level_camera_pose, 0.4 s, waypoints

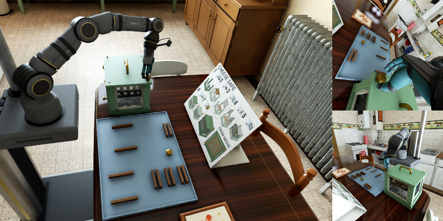R -30 651 926, 0 100 0, -28 0 -96, 39, tips 12 14 105, 18 65 106, 4 65 106. Base. Camera 889, 6 69 72, 100 -8 0
R492663482500600500472500404039t500500500i500500500m500500500 B500500500

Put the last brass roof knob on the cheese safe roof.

R488652470500600500504500400041t500499500i500501500m500501500
